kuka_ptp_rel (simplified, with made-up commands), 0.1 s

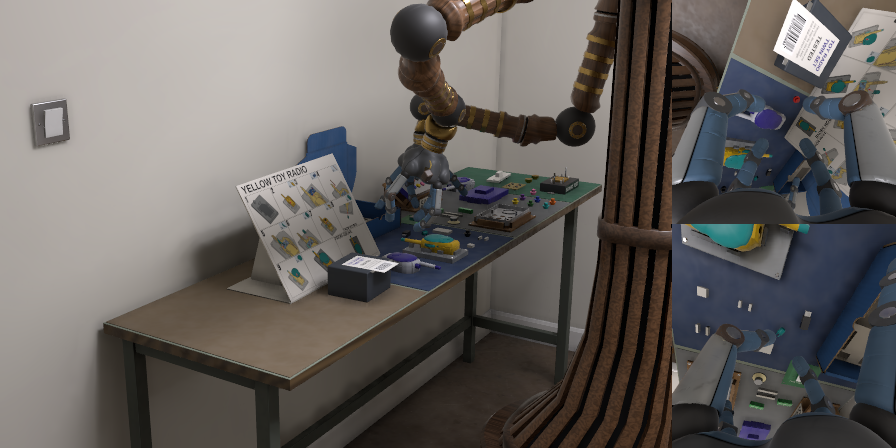R joints -28 8 -1 96 0 -103 55, 533 7 93, 0 0 -100, 90 -44 0, 43, tips 0 -30 179, 148 0 156, 0 32 179, -146 0 158. L joints 79 79 -147 136 14 -69 -20, 391 353 168, 33 12 -94, 22 96 20, 80, tips 0 50 179, 50 0 179, 0 -50 179, -50 0 179. Torso joints 565. Base. Camera -689 2228 783, 54 -79 -28, -83 -56 -1

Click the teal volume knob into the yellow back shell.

R: PTP_REL {A1 0.00, A2 -0.05, A3 -0.02, A4 -0.55, A5 0.00, A6 0.60, A7 0.02}
R: GRIP(55.0)
R: SET_thumb({thumb_x 0.0, thumb_y 0.0, thumb_z -6.2})
R: SET_middle({middle_x 0.0, middle_y -1.0, middle_z -7.7})
L: GRIP(79.5)
